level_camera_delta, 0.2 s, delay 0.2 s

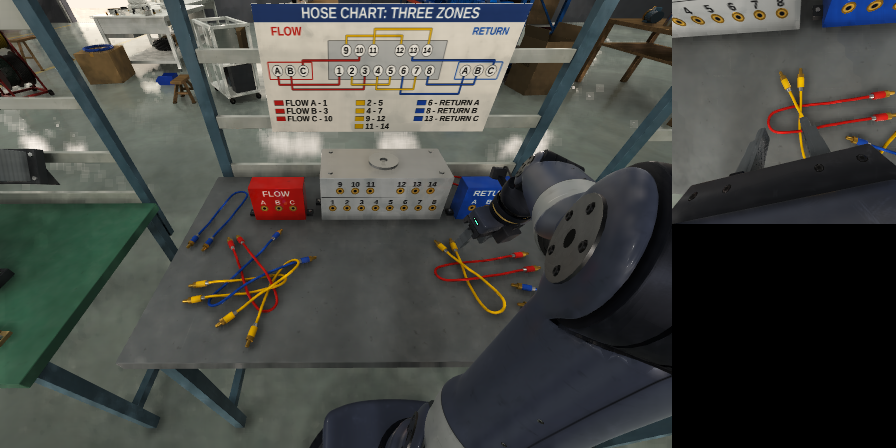R 311 452 420, -10 95 29, 96 1 28, 46. Base. Head 0 44. Camera 585, 0 69 72, 100 0 0

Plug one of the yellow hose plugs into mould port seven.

R492547571518483506486 B500500500 E499500
